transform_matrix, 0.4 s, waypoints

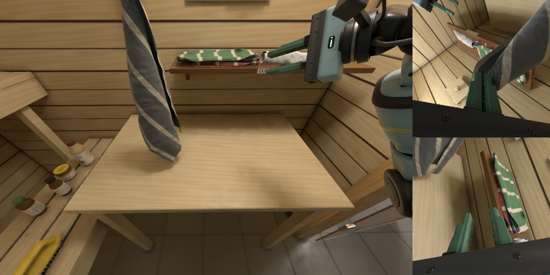R 574 -159 1177, 66 63 -40, 52 -1 85, 28. L 596 166 1308, 41 -78 -46, 50 62 -61, 2. Base. Head 0 42. Camera 216 0 1262, 74 0 -67, 0 -100 0
right matrix: -0.537 0.523 0.662 0.574 0.773 -0.008 0.634 -0.159 0.337 0.852 -0.400 1.177; gripper: 0.028
left matrix: -0.761 0.500 0.414 0.596 -0.020 0.620 -0.784 0.166 -0.649 -0.605 -0.462 1.308; gripper: 0.002
base: 0.000 0.000 0.000
head: -0.002 0.732

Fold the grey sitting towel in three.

left matrix: -0.883 0.259 0.390 0.596 -0.174 0.592 -0.787 0.166 -0.435 -0.763 -0.478 1.306; gripper: 0.005
head: -0.004 0.732
